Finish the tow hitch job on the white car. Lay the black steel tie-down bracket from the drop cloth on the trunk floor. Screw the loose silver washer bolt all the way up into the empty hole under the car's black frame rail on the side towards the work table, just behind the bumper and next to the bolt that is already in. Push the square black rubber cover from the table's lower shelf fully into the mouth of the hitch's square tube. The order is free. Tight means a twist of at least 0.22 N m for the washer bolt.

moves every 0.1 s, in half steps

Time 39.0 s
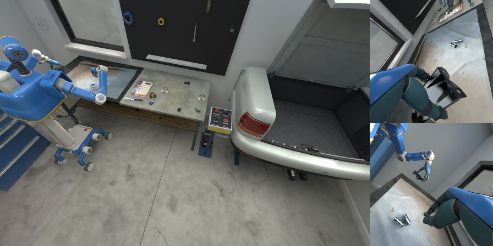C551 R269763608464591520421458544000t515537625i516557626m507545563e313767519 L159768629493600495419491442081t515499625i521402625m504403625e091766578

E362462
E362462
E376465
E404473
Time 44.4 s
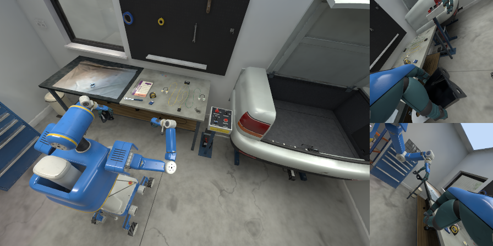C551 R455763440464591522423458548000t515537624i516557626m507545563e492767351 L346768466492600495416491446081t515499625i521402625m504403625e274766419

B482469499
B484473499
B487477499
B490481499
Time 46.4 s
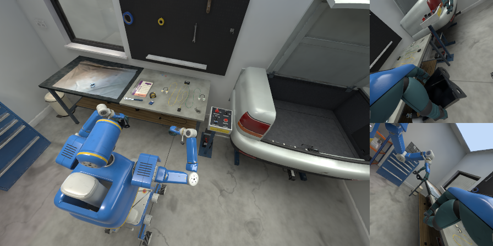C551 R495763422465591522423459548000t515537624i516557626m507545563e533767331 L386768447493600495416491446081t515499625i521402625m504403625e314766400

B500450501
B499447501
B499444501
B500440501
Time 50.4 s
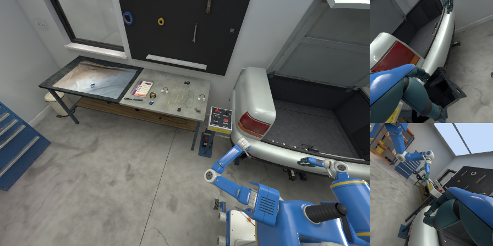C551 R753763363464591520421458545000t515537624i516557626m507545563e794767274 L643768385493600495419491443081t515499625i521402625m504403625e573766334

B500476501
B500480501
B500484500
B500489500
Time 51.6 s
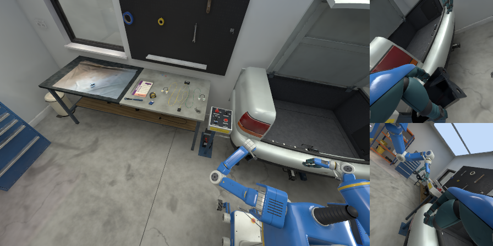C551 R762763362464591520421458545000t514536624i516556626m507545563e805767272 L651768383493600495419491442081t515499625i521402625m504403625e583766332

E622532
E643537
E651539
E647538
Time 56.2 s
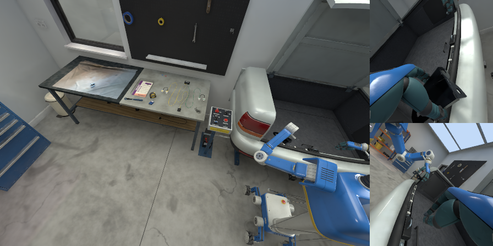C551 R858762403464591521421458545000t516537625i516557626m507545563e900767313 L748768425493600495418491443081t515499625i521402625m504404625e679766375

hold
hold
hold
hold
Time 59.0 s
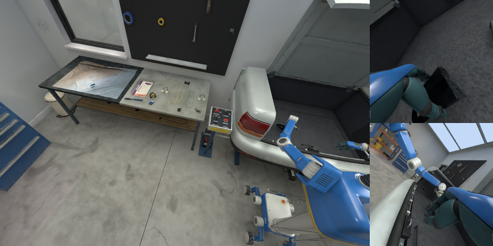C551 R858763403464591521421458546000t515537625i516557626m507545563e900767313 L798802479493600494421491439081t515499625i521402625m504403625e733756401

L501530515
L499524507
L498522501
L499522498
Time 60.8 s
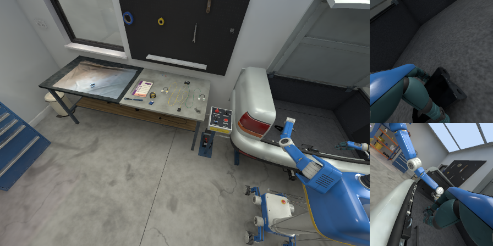C551 R858762403464591521421458545000t515537625i516557626m507545563e900767313 L798810481494600496421493439096t515510624i521395624m504395625e737756401

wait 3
Lm500499500
L498504496
Lm500501500
L498502496m500502500
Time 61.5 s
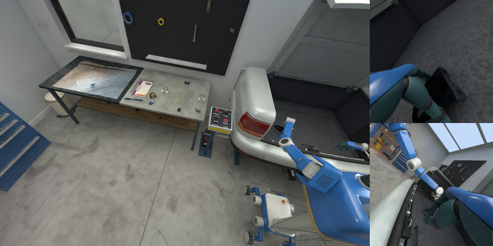C551 R858763403464591521421458545000t515537625i516557626m507545563e900767313 L798811481495600496421493438096t516513622i521394624m504390625e737756401

L498500496
L496494497m501503500
L496474496m501503501
L496452496m501504501
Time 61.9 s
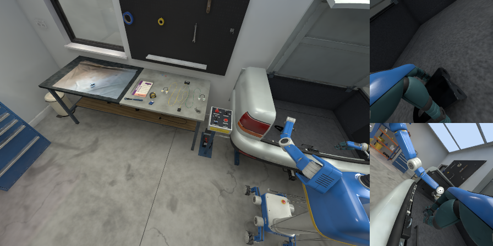C551 R858763403464591521421458546000t515537625i516557626m507545563e900767313 L798808481494600495421492439096t516513622i521394624m505393625e737756401

L498424496m500502500
L496408496
L487402487502498495500
L471408474503494487500
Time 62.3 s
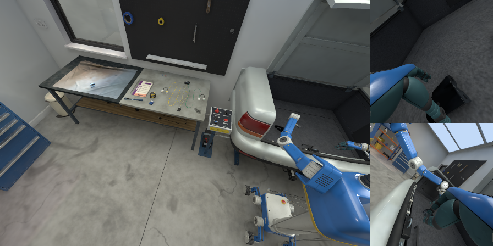C551 R858763403464591521421458545000t515537625i516557626m507545563e900767313 L797792480495600496422494438096t516513622i521394624m505394625e733753403

L448418454505490478500
L430426436506488468500
L419430422508486462500
L414434417507484461500
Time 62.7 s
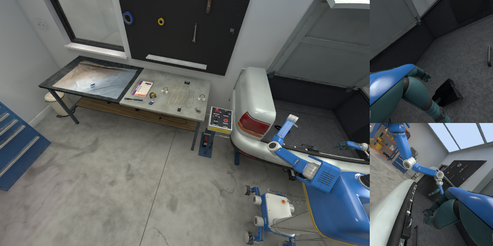C551 R858763403464591521421458545000t515537625i516557626m507545563e900767313 L786779468516599501428512432096t516513622i521394624m505394625e714764396

L416434417506484459500
L417436418506484459500
Rt501507498i501491497 L417436418508486458500
L418438420507486461500
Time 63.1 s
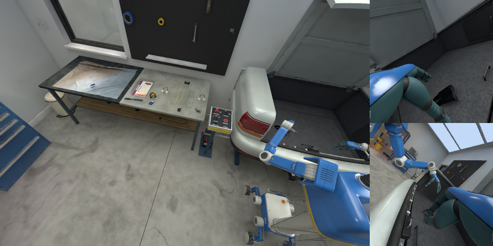C551 R858763403464591521421458546000t515537625i516557626m507545563e900767313 L772767453540591509441534427096t516513622i521394624m505394625e697775380

L419440422507486461500
L425442426506486463500
L439454441505488470500
L457468459503492479500e491524446
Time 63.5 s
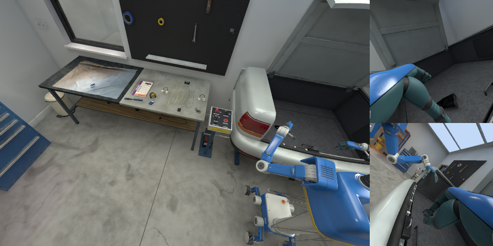C551 R858762403464591521421458545000t515536625i516556626m507545563e900767313 L760756441557580517456548424096t516513622i521394624m505394625e688783363

L479484479501496488500
hold
hold
hold
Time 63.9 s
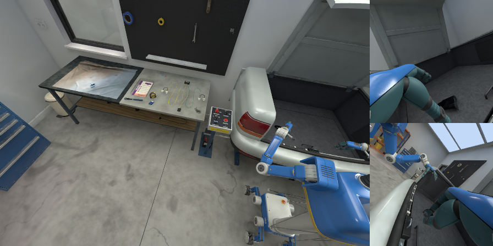C551 R858763403464591521421458546000t515536625i516556626m507545563e900767313 L758755440560578518459549423096t516513622i521394624m505394625e688785359

hold
B497501500
B488503500
B475506500
B462509500
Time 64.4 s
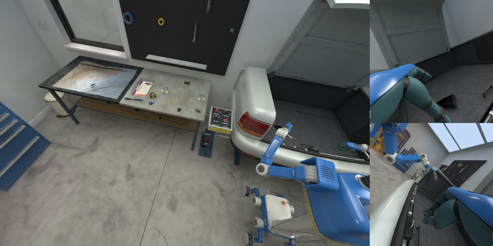C551 R856763400464591520421458546000t515536625i516556626m507545563e898767309 L757756436560578517458549423096t516513622i521394624m505394625e686785355

B452512500
B444514500
B437515500
B436515500
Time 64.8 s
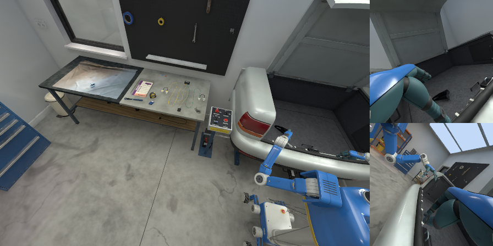C551 R846763378464591521421458545000t515536625i516556626m507545563e888767288 L746755415560578518458549423096t516513622i521394624m505394625e676785334

B436515500
L499496498 B442514500
B448512500
B458510500
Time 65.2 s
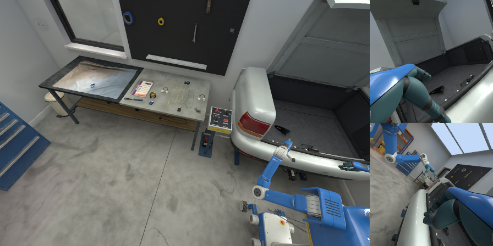C551 R834762355464591521421458545000t515536625i516556626m507545563e877767265 L735755391560578518459549424096t516513622i521394624m505394625e665785311

B470507500
B484504500
hold
hold
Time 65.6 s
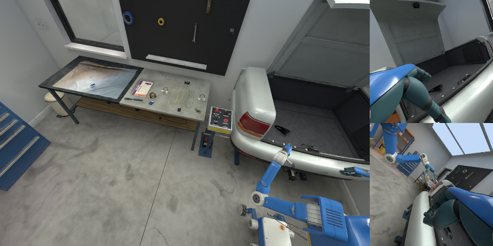C551 R830762347464591521421458545000t515536625i516556626m507545563e873767258 L731755383560578518459550424096t516513622i521394624m505394625e662784304

hold
hold
hold
hold
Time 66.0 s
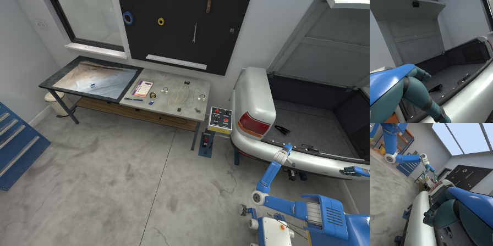C551 R831762348464591521421458545000t515536625i516556626m507545563e873767258 L731755384560578518458549424096t516513622i521394624m505394625e662784304

hold
hold
hold
hold
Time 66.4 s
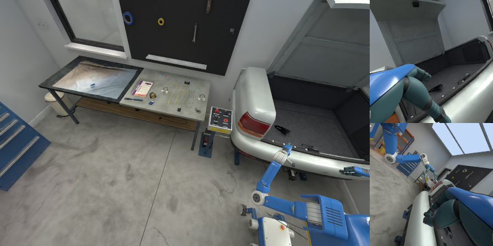C551 R831763348464591521421458546000t515536625i516556626m507545563e873767258 L731755384560578518458549423096t516513622i521394624m505394625e662784304

hold
Li501500500
hold
Li502500500m501499500
Li502500500m502499500
hold
Lm501500500
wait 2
R496494500497500504500 L505494502500498496500t499491502i500508501m500507500
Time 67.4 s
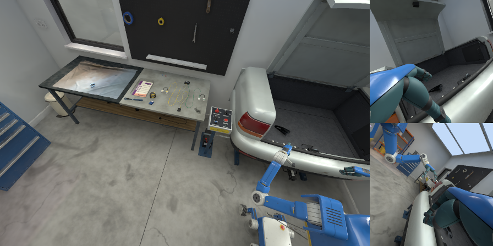C551 R831763348464591521421458545000t515536625i516556626m507545563e873767258 L731755384560578518458549423096t516513622i523394624m506393625e662784304

R490488503495500507500 L514492506496498488500t499485502i500515501m500513500
R481482507489498514500 L529486513494496479500t500486501i500514500m500513500
R473476513483498520500 L541482520493494468500i500512500m500513500
R466470517478496527500 L553476525490492458500t500495500i500512500m500512500
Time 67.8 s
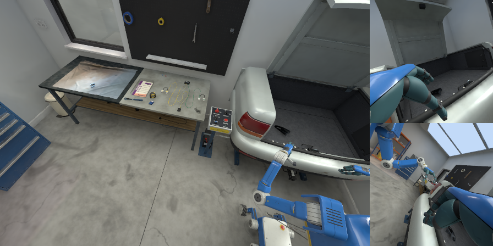C551 R828760349457589515424455548000t515536625i516556626m507545563e873767262 L736753387569571517466551421073t515497626i523411625m506409625e667787305

R461464520475496530500 L559474529488492453500t500499498i500513500m500512500
R459462520473496531500 L562472525486492449500t500498498i500512500m500512500
R459462520473496531500 L561472523487494446500t500491499i500512500m500512500
R458464519473496531500 L556474519487496446500t500488500i500505500m500512500
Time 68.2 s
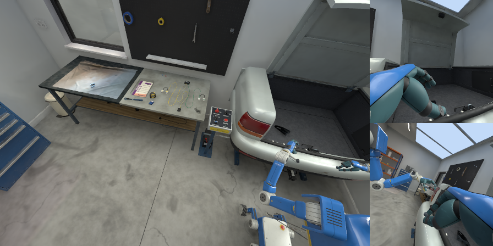C551 R820753352440580498432450554000t515536625i516556626m507545563e870767271 L748748392587547515487552415052t515492624i523427625m506424625e682792305

R455464518474498533500 L552474514487498446500t500488500i500505500m500505500e555514490
R456464520472498534500 L547476510485500447500t500489500m500504500e527508491
R456464520472498534500 L543478505487502446500t500497500i501500500m500501500e505504493
R456464520474496533500 L538480501487504446500t500492499i500505499m500506499e497502495
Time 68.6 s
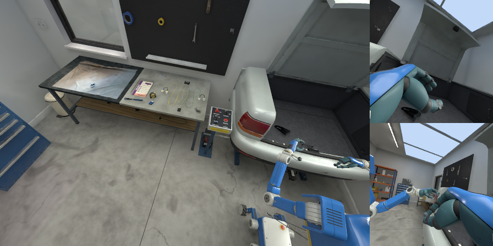C551 R812747356424563484443447562000t515536625i516556626m507545563e866768278 L759742394598516512504545411033t515479624i524431625m506431625e689794303

R455466518473496531500 L534484497487506446500t500496500i500501500m500501500e494502496
R455466518473496531500 L530486492488510448500t500496500e496500496
R455464518473496531500 L528488488488512448500t500491498i500504499m500503499e500502496
R453466519472496534500 L523490484489514450500t502479494i499510497m500510496e521506488
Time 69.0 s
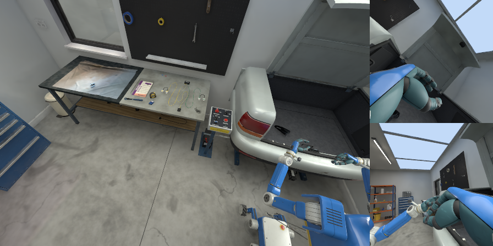C551 R803740359414542472452448570000t515536625i516556626m507545563e861771284 L765738393598483507512534407025t515473624i524434625m506433625e688794302

R453466519474498533500 L519494479489516450500t500501500i500498500m500499500e560516472
R453466517472498534500 L514496475489520450500t499508502m500495502e589520458
R454466516473498531500 L510496471491522451500e600516450
R454466516472496534500 L505500466494524452500e584510454
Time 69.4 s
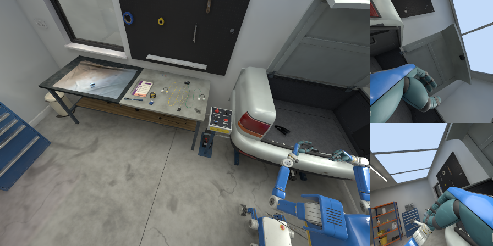C551 R794733363408517465461452578000t515536625i516556626m507545563e854774288 L768737389588453498510523403025t515473624i524432625m506433625e701797295

R454468516473496531500 L501502462494524452500e563504460
R456470515475496530500 L496508460494528452500e539504467
R462474512479498526500 L494510456495530453500e522502473
R470480508485498519500 L490514453497532457500e508504480
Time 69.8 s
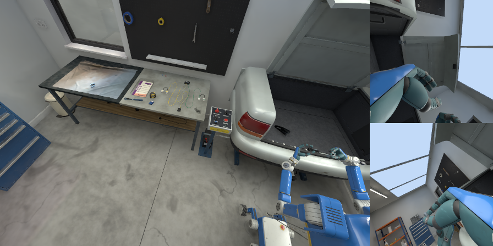C551 R787727366408493462468458585000t515536625i516556626m507545563e847778291 L767738381569428487500518402027t515474624i524432625m506432625e710798289

R479486504490500512500 L490514453497532459500e499504485
R489490501494500505500 L499510458499528467500e496502491
L511504463500522473500e498500496
L528494471501514484500e502498504
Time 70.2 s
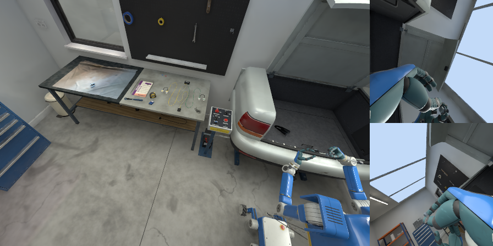C551 R784725366409486462470461587000t515536625i516556626m507545563e845779291 L767740373547415478486518403027t515474624i524432625m506432625e710799286

L539488476500508491500e506498508
R499498498 L545484482e506498513
L542484486e506498513
L530486489e505498511
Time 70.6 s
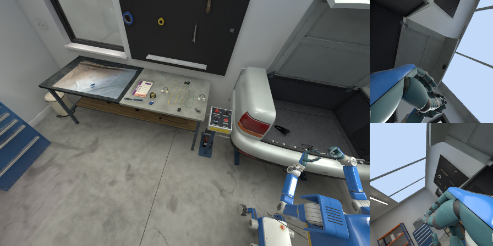C551 R784725366409486462470461587000t515536625i516556626m507545563e845779291 L774738370543413476484518403027t515474624i524432625m506432625e711798287

L519490493e505496506
L509494496e504498503
hold
hold
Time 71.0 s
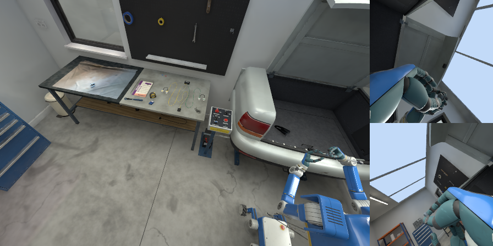C551 R784725366409486462470461587000t515536625i516556626m507545563e845779291 L777737369543413476484518403027t515474624i524432625m506432625e712798288

hold
L501494497501500497500i500499500
L502488495t501495499i500501500m500503499
L507482492500502496500t500498500i500502500m500501500
L509478491501502493500t501494499m500503499
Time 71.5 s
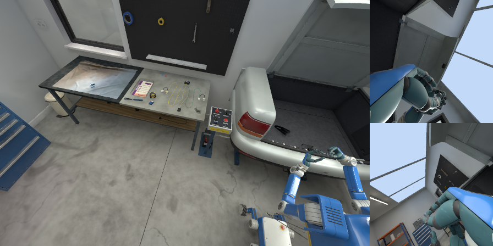C551 R784725367409486462470461587000t515536625i516556626m507545563e845779291 L778735368542413476484519403024t515472624i524433625m506434625e713798288

L512478492t501488497i499505499m500506498
L508480494t500499500i500501500m500501500
L505482493t499505501m500497501
L502486495t499508502i501498501
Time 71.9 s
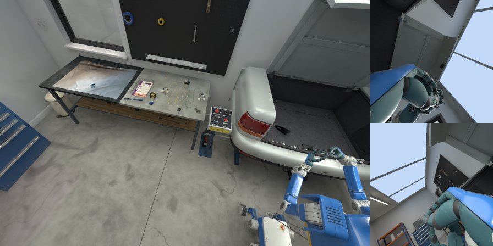C551 R784725366409486462470461587000t515536625i516556626m507545563e845779291 L780732367540412475484520403018t515468623i523435625m506436625e716797288

hold
hold
Lt500495500i500505500m500504500
hold
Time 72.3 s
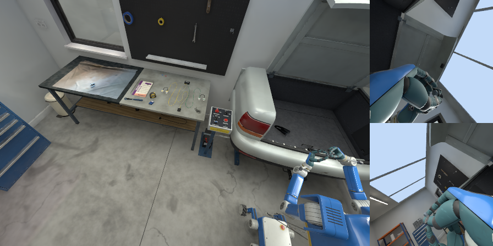C551 R784725367409486462470461587000t515536625i516556626m507545563e845779291 L780731367539412475483520403019t515470624i524436626m506436625e716797288

Lt500495500i500506500m500505500
Lt500496500i500504500m500505500
Lt500499500i500501500m500501500
Lt501493498i499504499m500503499
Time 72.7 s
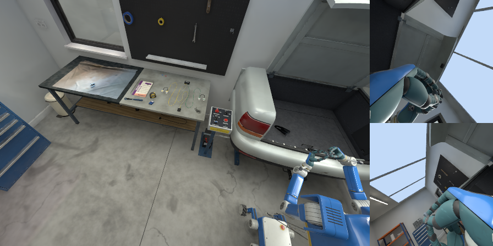C551 R784725366409486462470461587000t515536625i516556626m507545563e845779291 L780731367540412475483520403012t515467624i524440626m506439625e716797288

Lt501487496i499506498m500506497
Lt501493498i499504499m500504498
Lt501493498m500505498
Lt501491497i499505498m499506497
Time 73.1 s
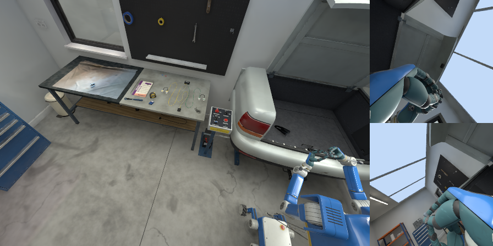C551 R784725366409486462470461587000t515536625i516556626m507545563e845779291 L780731367540412475484520403010t515465624i524441625m507439625e716797288

Lt501490497i499506498m499507497
Lt501488497i499507498m499508497
Lt501488496
Lt502487496m500508497
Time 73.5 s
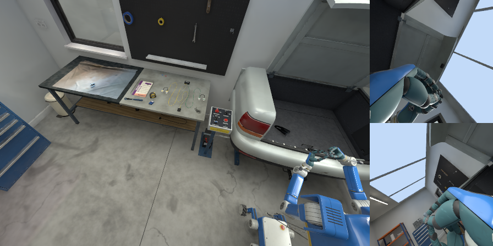C551 R784725366409486462470461587000t515536625i516556626m507545563e845779291 L780731367540412475484520403009t515464624i524442625m506439626e716797288

Rt501504499i501496499 Li498507497m500509496
Rt501500500i500499500 Lt502489496
Rt500498500i500502500 Li499506498
Rt500496500i499504500 Lm500508496
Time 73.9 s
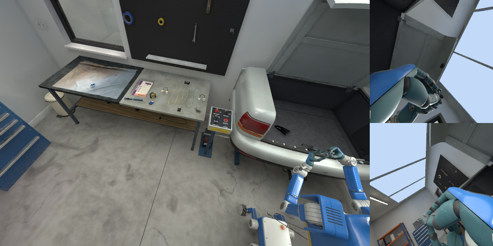C551 R784725366409486462470461587002t515534625i516557626m507545563e845779291 L780731367540412475484520403009t515464624i524442625m506439626e716797288

Rt500490499i499511499m500500502 Lt502487496i499507498m500508496
Rm500499505 Li498508497m500509496
Rt500495500m500499504 Lt501487496
Rt500499500i500502500m500498505
